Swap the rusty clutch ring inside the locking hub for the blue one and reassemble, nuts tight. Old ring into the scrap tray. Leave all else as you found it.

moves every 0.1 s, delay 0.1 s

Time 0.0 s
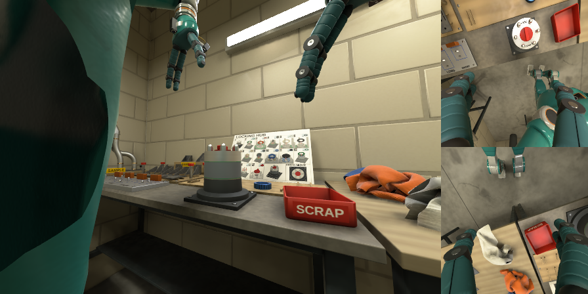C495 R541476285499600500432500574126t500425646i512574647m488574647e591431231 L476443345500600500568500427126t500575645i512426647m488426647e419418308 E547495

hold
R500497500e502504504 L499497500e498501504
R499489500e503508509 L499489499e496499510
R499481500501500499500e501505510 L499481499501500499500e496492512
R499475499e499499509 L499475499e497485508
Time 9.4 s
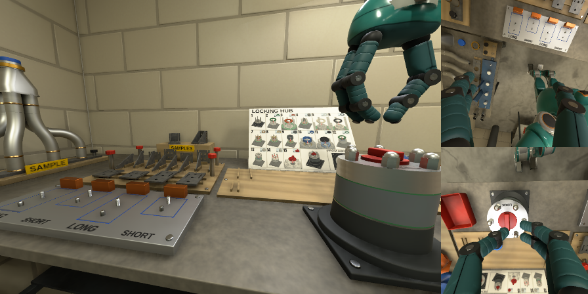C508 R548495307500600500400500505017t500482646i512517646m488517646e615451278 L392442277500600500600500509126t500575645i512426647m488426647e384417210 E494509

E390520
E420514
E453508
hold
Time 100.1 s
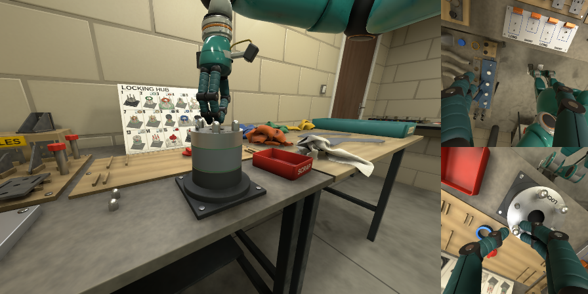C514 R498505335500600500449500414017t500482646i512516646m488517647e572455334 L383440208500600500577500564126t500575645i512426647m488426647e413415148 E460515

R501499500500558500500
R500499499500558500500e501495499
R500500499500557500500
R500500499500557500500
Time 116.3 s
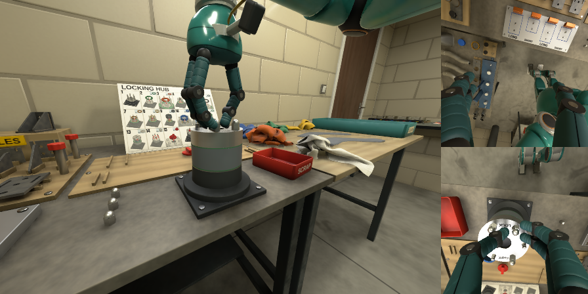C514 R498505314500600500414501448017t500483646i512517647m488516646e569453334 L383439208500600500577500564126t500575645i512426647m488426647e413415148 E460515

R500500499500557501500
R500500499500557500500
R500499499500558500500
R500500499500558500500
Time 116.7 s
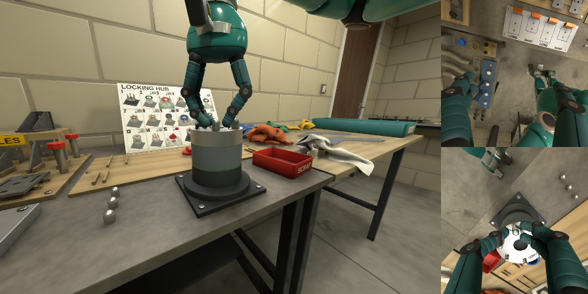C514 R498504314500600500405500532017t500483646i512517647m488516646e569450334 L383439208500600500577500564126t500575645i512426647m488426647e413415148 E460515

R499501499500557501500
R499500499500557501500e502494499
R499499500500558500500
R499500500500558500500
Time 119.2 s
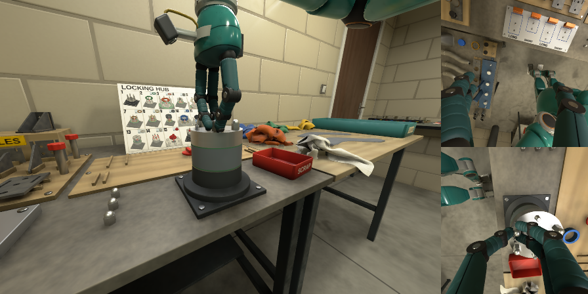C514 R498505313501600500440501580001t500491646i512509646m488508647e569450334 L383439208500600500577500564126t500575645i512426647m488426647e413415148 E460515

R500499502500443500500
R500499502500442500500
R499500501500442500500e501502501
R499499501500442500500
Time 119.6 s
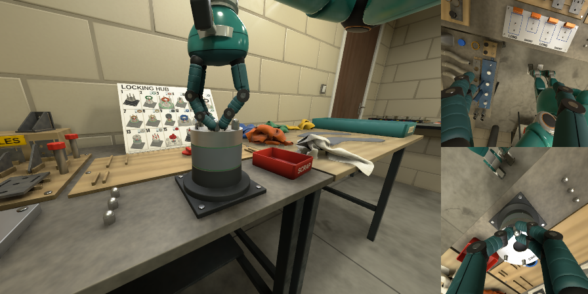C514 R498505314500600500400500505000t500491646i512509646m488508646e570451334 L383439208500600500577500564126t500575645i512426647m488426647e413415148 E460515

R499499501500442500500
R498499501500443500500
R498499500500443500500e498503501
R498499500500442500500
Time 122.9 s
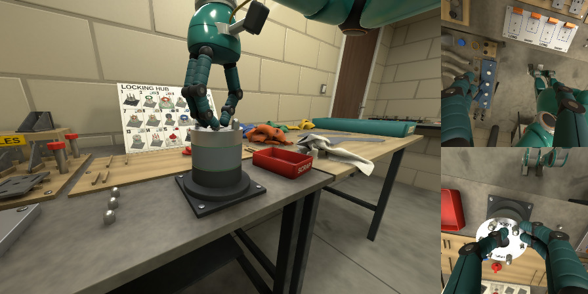C514 R498504314500600500421500439017t500482645i512517646m488516646e569452334 L383439208500600500577500564126t500575645i512426647m488426647e413415148 E460515

R500500499500557501500
R500500500500558501500e502494498
R500500499500558500500
R500499499500558500500
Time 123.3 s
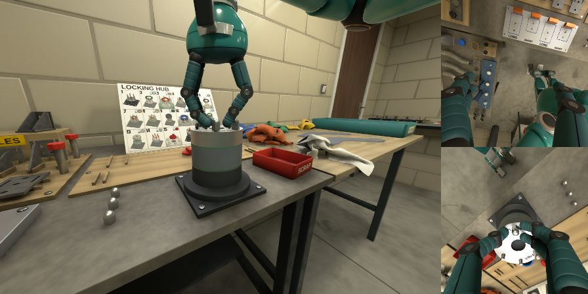C514 R498505314500600500402500522017t500482645i512517646m488516646e570450334 L383439208500600500577500564126t500575645i512426647m488426647e413415148 E460515

R499500499500557500500
R499500499500557500500
R499500499500558501500e500494499
R499500500500558501500
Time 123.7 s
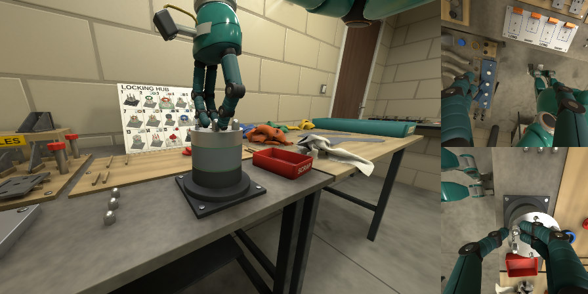C514 R498505313500600500454500589017t500482645i512517646m488516646e569449334 L383439208500600500577500564126t500575645i512426647m488426647e413415148 E460515

R499501500500558500500
R499501500500558500500
R499501500500553500500t500504500i500497500m500497500e500496500
R499501500500533500500t500505500i500496501m500496500
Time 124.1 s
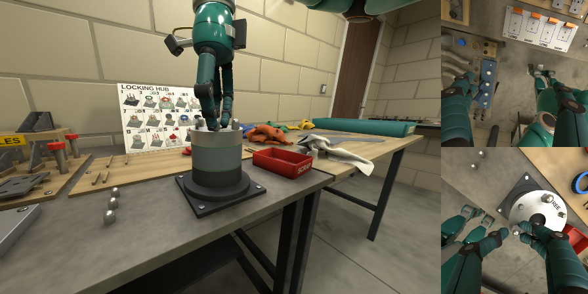C514 R497505313500600500539500592017t500482645i512517646m488516646e569447333 L383439208500600500577500564126t500575645i512426647m488426647e413415148 E460515

Rt500505500m500496500
R500501500500502500500t500505500i500496500m500496500
Rt500505500i500495500m500496500
Rt500505500i500494500m500496500
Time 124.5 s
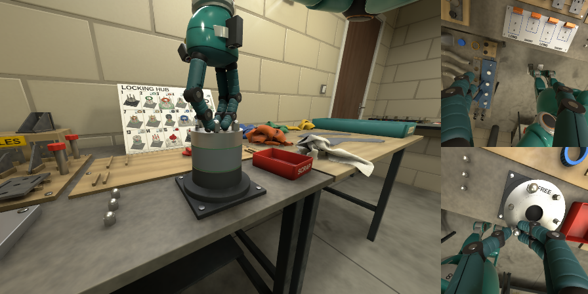C514 R497505313500600500564500577008t500487645i512513647m488512646e569447333 L383440208500600500577500564126t500575645i512426647m488426647e413415148 E460515

Rt500500499i500495500m500495500
Rt500499500i500500499m500495500
Rm500494499
Rt500505499i500496499m500498499
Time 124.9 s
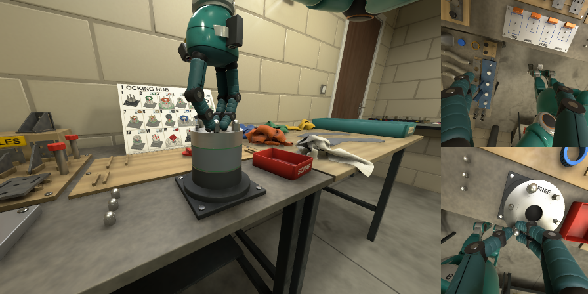C514 R497505313500600500564500577004t500488646i512510647m488509647e569447333 L383440208500600500577500564126t500575645i512426647m488426647e413415148 E460515

Rt500509497i500493498m500497498
Rt500510496i500492498m500496498
R500500500500496500500m500495497
R501500499500476500500
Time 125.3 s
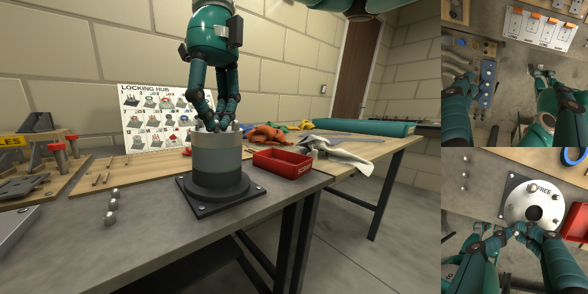C514 R497505313500600500564500577002t500490646i512509647m488509647e569447333 L383440208500600500577500564126t500575645i512426647m488426647e413415148 E460515

R501500499500454500500
R502500500500444500500e501501500
R502500500500443500500m500494498
R502499500500443500500t500509496i500492497
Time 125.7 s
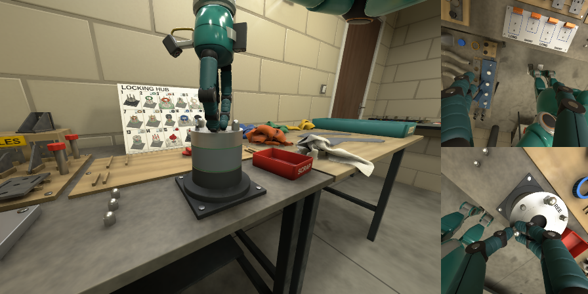C514 R497505313500600500512500599001t500490645i512508647m488508646e569448333 L383440208500600500577500564126t500575645i512426647m488426647e413415148 E460515

R501500501500442499500t500510496m500493498
R501500501500442499500m500492497
R501499501500442500500t500511495i500492497m500493497e502501500
R501500501500442500500
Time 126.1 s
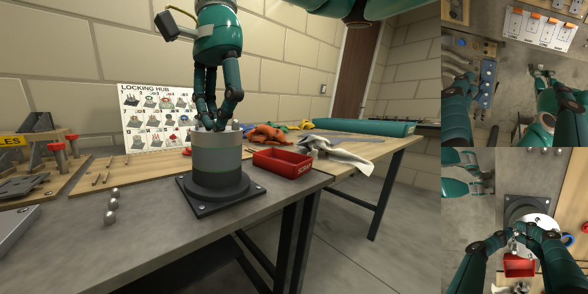C514 R498505313500600500432500573001t500490646i512508647m488508647e569450334 L383439208500600500577500564126t500575645i512426647m488426647e413415148 E460515

R500500501500443500500
R500500501500443500500
R500500501500442500500
R499500501500442499500e497502501
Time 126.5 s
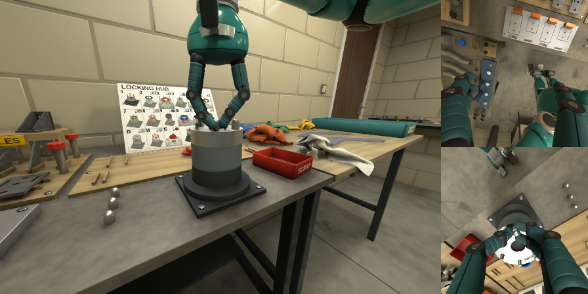C514 R498505314500600500400500495000t500490645i512508647m488508646e570451334 L383439208500600500577500564126t500575645i512426647m488426647e413415148 E460515

R499499501500442499500
R499499501500442500500
R499500500500442500500
R498500500500442500500e497502501
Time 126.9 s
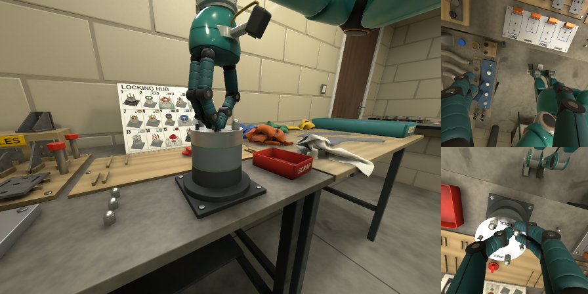C514 R498505315500600500440500420000t500490645i512508647m488508646e569453334 L383439208500600500577500564126t500575645i512426647m488426647e413415148 E460515

R498500500500443500500
R499499499500443500500
R499499499500442500500
R499500499501442500500
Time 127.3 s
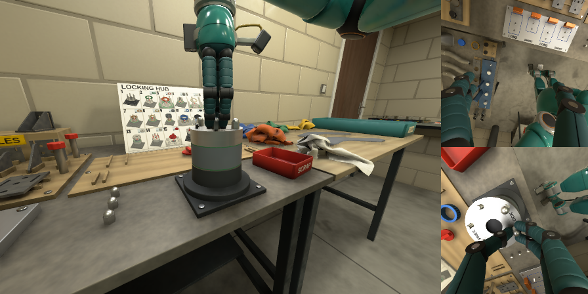C514 R497505315500600500523500403000t500490645i512508647m488508646e569455335 L383439208500600500577500564126t500575645i512426647m488426647e413415148 E460515

R499500498501443500500e497503501
R499499498500443500500
R500500498500446500500
R500500499500466500500
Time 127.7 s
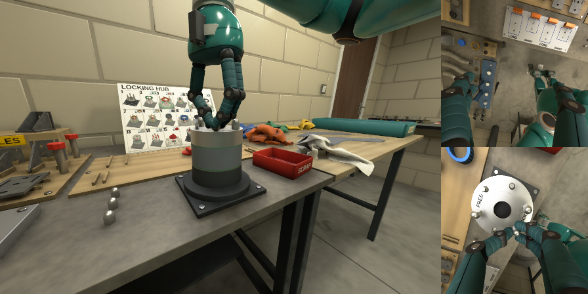C514 R497505314500600500589500455000t500490645i512508647m488508646e567457336 L383439208500600500577500564126t500575645i512426647m488426647e413415148 E460515

hold
R500500500500498500500
hold
hold
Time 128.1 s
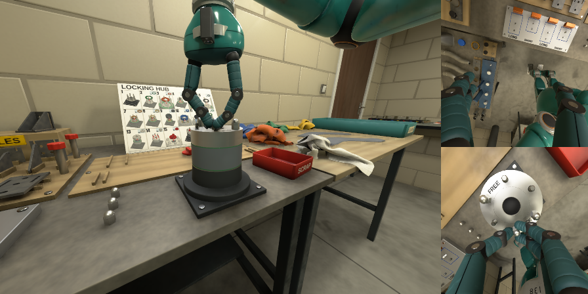C514 R497505314500600500599500484000t500490645i512508647m488508646e567458336 L383439208500600500577500564126t500575645i512426647m488426647e413415148 E460515

R500500500500500500500t500508497i500494498m500495498
R501500500500499500500t500503499i500498499m500498499
Rt500499500i500501500m500501500
R501500500500505500500t500498500i500502500m500502500
R501499500500526500500t500497500i500504500m500504500
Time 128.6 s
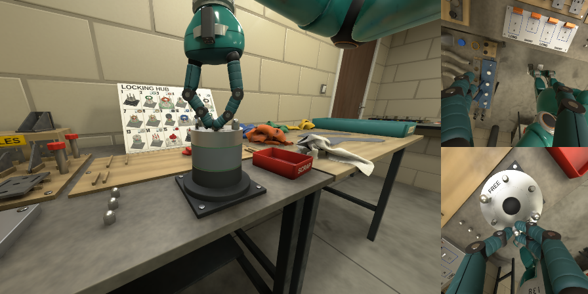C514 R497505314500600500599500485002t500489646i512509647m488508646e567458336 L383439208500600500577500564126t500575645i512426647m488426647e413415148 E460515

R501499501500546500500t500496500i500505500m500505500e501492498
R500499501500555500500t500494499i500508500m500507500
R501499500500558500500t500494499
R501500500500558500500t500497499i500504499
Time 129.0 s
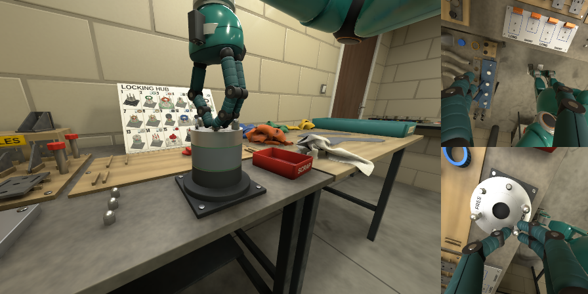C514 R497504314500600500574500433012t500485646i512513647m488513646e568456335 L383439208500600500577500564126t500575645i512426647m488426647e413415148 E460515

R501500500500557500500i500501500
R501500500500557500500t500501500e502492498
R501500500500558501500
R501500500500558501500
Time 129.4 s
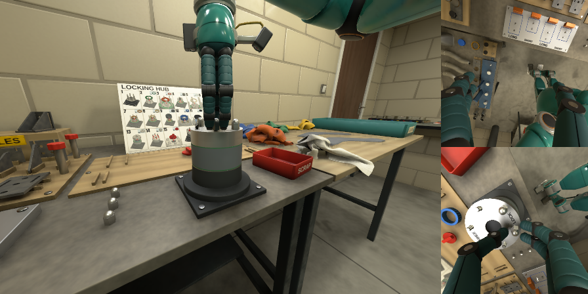C514 R498505314500600500496500400018t500481645i512517647m488517647e568454335 L383439208500600500577500564126t500575645i512426647m488426647e413415148 E460515

R501501500499558500500
R500500500500557500500
R500499499500557500500
R501500499500558500500e501492498
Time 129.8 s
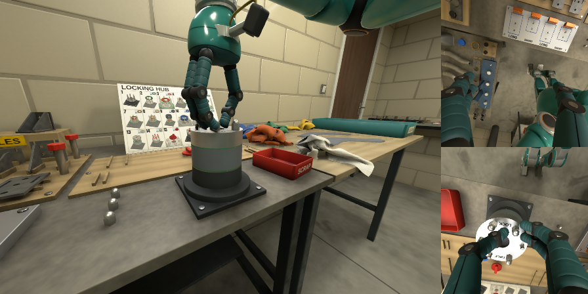C514 R498505314500600500421500439018t500482645i512517647m488517647e569453334 L383440208500600500577500564126t500575645i512426647m488426647e413415148 E460515

R501500499500558500500
R500500499500558501500
R499500499500557501500
R500500499500557500500
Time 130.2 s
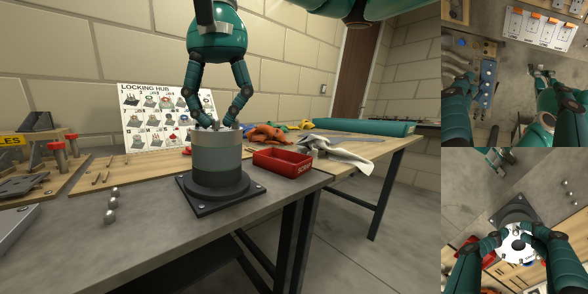C514 R498504314500600500402500522018t500482645i512517647m488517647e570450334 L383439208500600500577500564126t500575645i512426647m488426647e413415148 E460515

R499500499500557500500
R499500499500558500500e499494499
R499500500500558500500
R499500500500557501500
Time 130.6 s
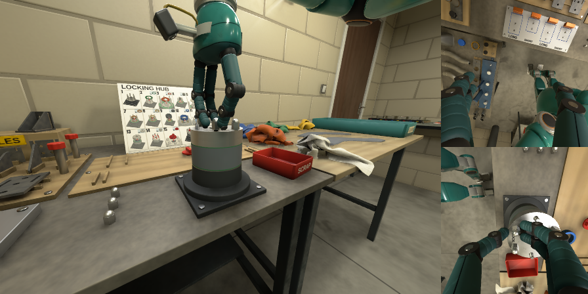C514 R498505313500600500454500589018t500482645i512517647m488517647e569448333 L383439208500600500577500564126t500575645i512426647m488426647e413415148 E460515

R499501499500557501500
R499500500500558500500
R499500500500554500500t500503500i500495500m500496500e499495500
R499501500500534500500t500504500i500494500m500495500
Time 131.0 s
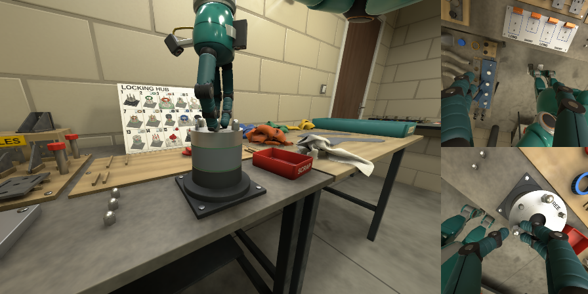C514 R497505313500600500538500592018t500482645i512517647m488517647e569447333 L383439208500600500577500564126t500575645i512426647m488426647e413415148 E460515

Rt500504500
Rt500504500i500494499m500495500
R500499500500500500500t500504500i500494499m500495500
Rt500504500i500494500m500495500
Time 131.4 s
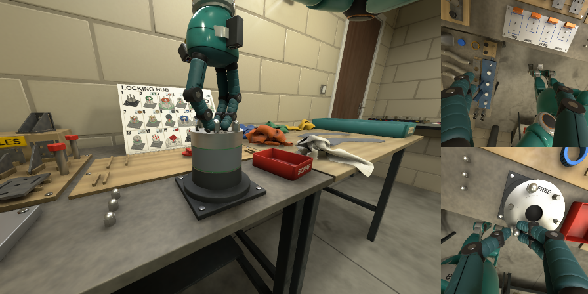C514 R497506313500600500564500577008t500486645i512511647m488512647e569447333 L383440208500600500577500564126t500575645i512426647m488426647e413415148 E460515

Rt500504500i500501500m500495500
Rt500501500i500499500m500497500
Rt500504498i500495497m500497498
Rt500507497i500491497m500495497
R500500500500496500500i500492497
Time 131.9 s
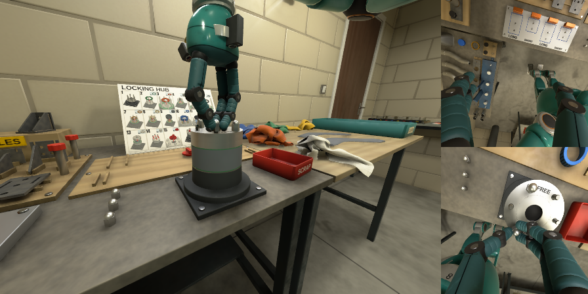C514 R497505313500600500564500577003t500489645i512509647m488509647e569447333 L383440208500600500577500564126t500575645i512426647m488426647e413415148 E460515

R500500499500477500500m500495498
R501500499500456500500
R501500499500447500500e502501501
R502500500500446500500t500507497m500495498
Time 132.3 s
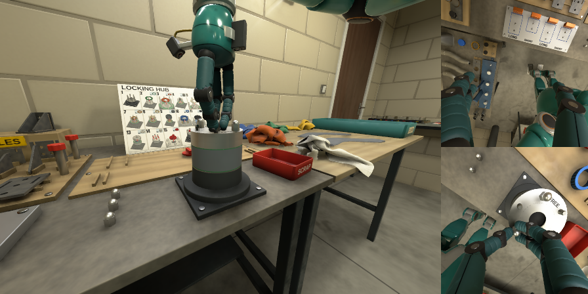C514 R497505313500600500524500597001t500490645i512508647m488508646e569448333 L383440208500600500577500564126t500575645i512426647m488426647e413415148 E460515

R502499500500446500500t500508497i500492497m500494498
R501499500500445499500t500507497i500493497
R501499501500445499500t500508497i500492497
R501499501500445500500t500509496m500493497e502501500
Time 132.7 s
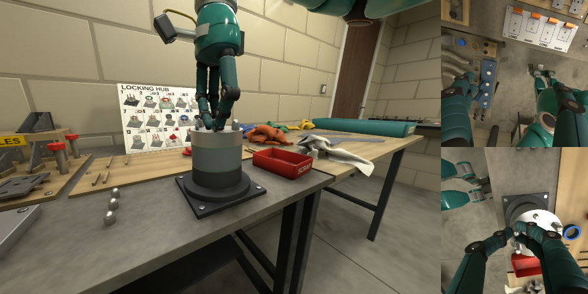C514 R498505313500600500445500584001t500490645i512508647m488508647e569449333 L383439208500600500577500564126t500575645i512426647m488426647e413415148 E460515

R501499501500445500500i500491497
R501499501500446500500
R500499501500446500500t500510496i500491496m500492497
R500498501500445500500t500508496i500492496m500493497
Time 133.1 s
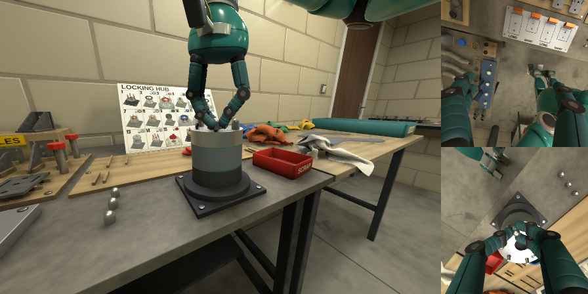C514 R498505314500600500401500517001t500490645i512508647m488508647e570450334 L383439208500600500577500564126t500575645i512426647m488426647e413415148 E460515

R500498501500445500500t500507497i500493497m500494498e499501500
R499498501500445499500t500508496i500492497m500494497
R499498501500445500500t500510496m500493497
R499498501500445500500t500510495i500491496
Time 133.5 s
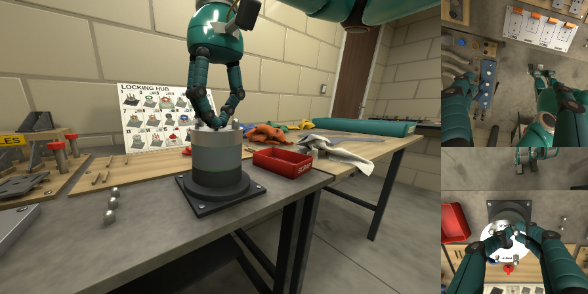C514 R498504314500600500421500438001t500490645i512508647m488508647e570451334 L383439208500600500577500564126t500575645i512426647m488426647e413415148 E460515

R499498500501445500500e498502501
R499498500501445500500
R499498500500445500500
R499498500500445500500
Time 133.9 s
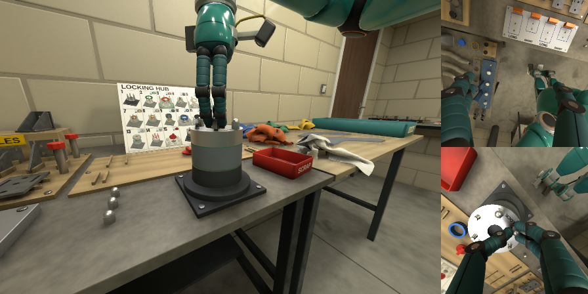C514 R498504315500600500493500400001t500490645i512508647m488508647e569453335 L383439208500600500577500564126t500575645i512426647m488426647e413415148 E460515

R499498499500446500500e498503501
R499499499500446499500
R499500499500445499500
R499500499500445500500e499503501
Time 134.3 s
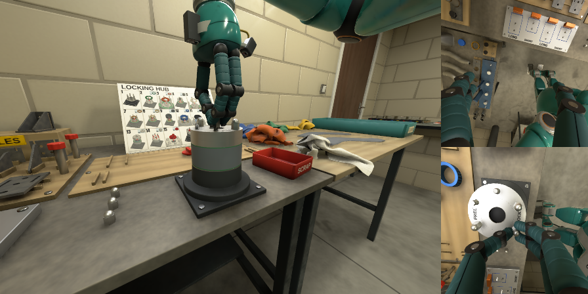C514 R497504314500600500568500427000t500490645i512507647m488508647e568456335 L383439208500600500577500564126t500575645i512426647m488426647e413415148 E460515

R499499499500445500500
R500499498500449500500
R500500499500468500500
hold
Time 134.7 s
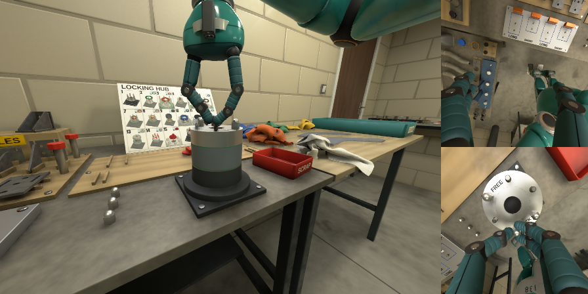C514 R497503314500600500600500494000t500490645i512507647m488508647e567457336 L383439208500600500577500564126t500575645i512426647m488426647e413415148 E460515

Rt500508497i500493497
Rt500506498i500494498m500495498
R500499500
R500497500i500495498m500496498
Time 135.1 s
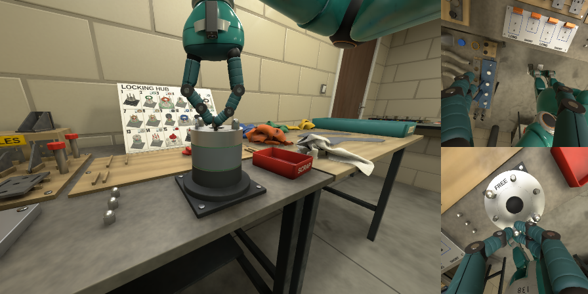C514 R497503314500600500600500498001t500490645i512508647m488508647e567458336 L383439208500600500577500564126t500575645i512426647m488426647e413415148 E460515

R499494500
R493488502500506500500t500506498
R486485504500514500500m500496499
R479490507500528500500i500495498
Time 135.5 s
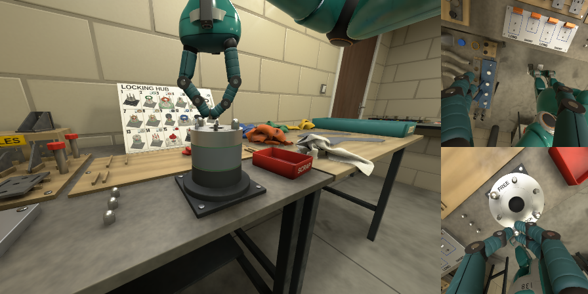C514 R495499315500600500600500492001t500490646i512508647m488508647e565457336 L383439208500600500577500564126t500575645i512426647m488426647e413415148 E460515

R473496509500541500500e476494502
R469499510500547500500e474496502
R467500509500549500500e471498501
R469504508500549500500
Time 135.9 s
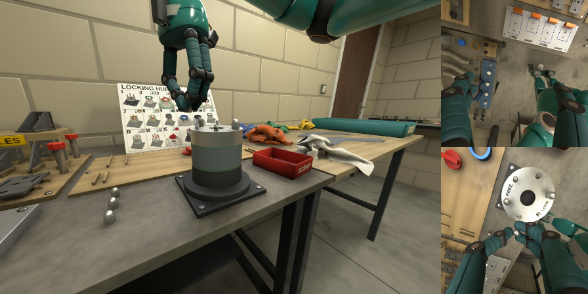C514 R483498319500600499577499436001t500490646i512508647m488508647e554455337 L383439208500600500577500564126t500575645i512426647m488426647e413415148 E460515

R471509507501548501500t500507497i500494498m500495498
R474519505501548501500i500494497
R477527502500549500500
R480533499500549500500e483511500
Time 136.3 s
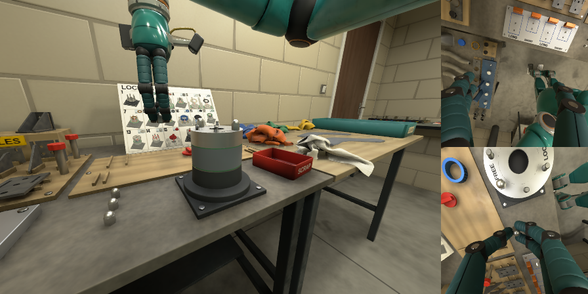C514 R470504321500600500513500401001t500490646i512508647m488508647e543457337 L383440208500600500577500564126t500575645i512426647m488426647e413415148 E460515

R481536498500549501500e484511499
R482536498500549501500
R484535498500547500500
R487537498500541500500
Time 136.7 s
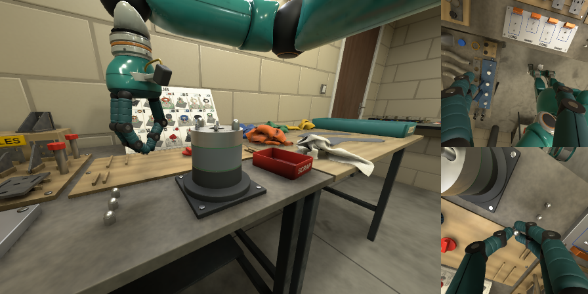C514 R462520321500600500443500418001t500490646i512508647m488508647e535463337 L383439208500600500577500564126t500575645i512426647m488426647e413415148 E460515

R489535499500533501500
R494529500500522501500
R498522500500512500500t500505497i500496498m500496498
R500515500500505500500
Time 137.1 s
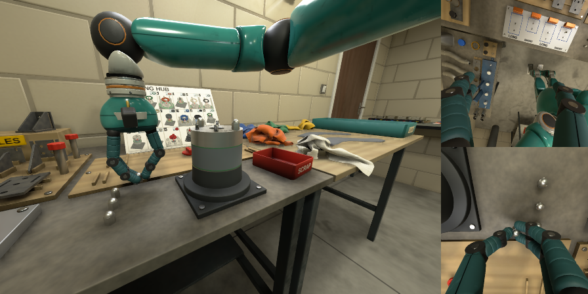C514 R458534321500600500414500449001t500490646i512508647m488508647e531471336 L383439208500600500577500564126t500575645i512426647m488426647e413415148 E460515

R500511499t500505498
R500507500i500496499
R500505500
hold
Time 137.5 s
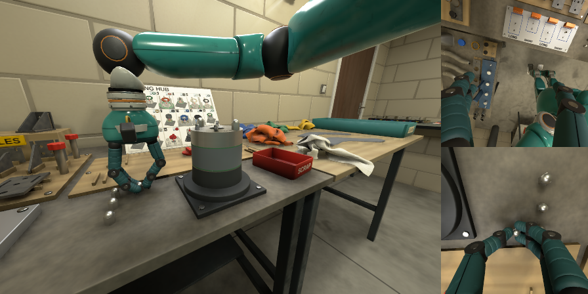C514 R458538320500600500413500451001t500489645i512508647m488508647e531474336 L383439208500600500577500564126t500575645i512426647m488426647e413415148 E460515

hold
Rt500504498i500497499m500497499
Rt500502500i500499500m500499500
Rt500499500i500501500m500501500
Rt500498500i500502500m500502500
Rt500497500i500504500m500504500
Rt500496500i500505500m500505500
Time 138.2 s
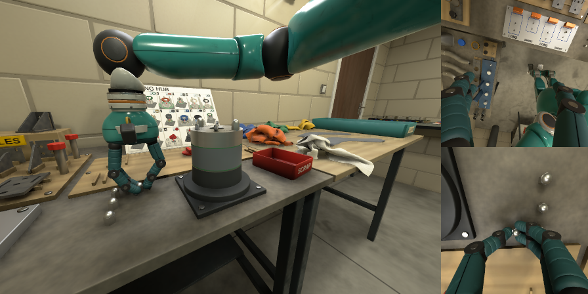C514 R458538320500600500413500451004t500488646i512509647m488509647e531474336 L383439208500600500577500564126t500575645i512426647m488426647e413415148 E460515

Rt500493500i500509500m500508500
Rt500492500i500509500
Rt500493500m500504500
Ri500503500
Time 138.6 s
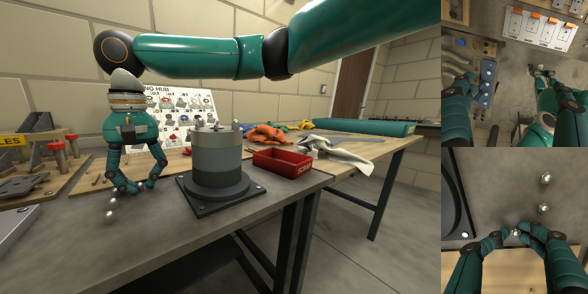C514 R458538320500600500413500451016t500482645i512516647m488515647e531474336 L383439208500600500577500564126t500575645i512426647m488426647e413415148 E460515

R500498500
R500485500500504500500t500504499i500497499m500497499
R501470500500511500500t500508498i500494498m500495498e502482501
R503462501500524500500t500509497i500494498m500495498e504477501
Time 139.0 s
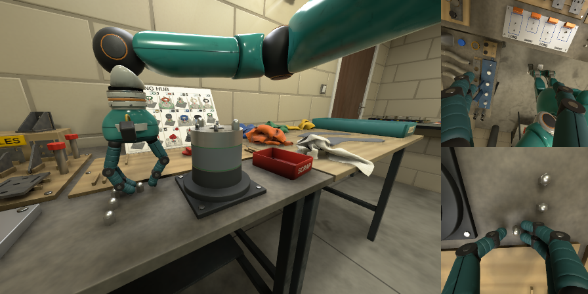C514 R458536320500600500412500453021t500479645i512518647m488516646e531473336 L383439208500600500577500564126t500575645i512426647m488426647e413415148 E460515

R506462501500537500500t500499501i500501501m500501501e506479501
R508468501500545500500t500500501i500500501m500500501e507482501
R509475501500548500500t500497502i500503501m500504501
R511477501500549500500
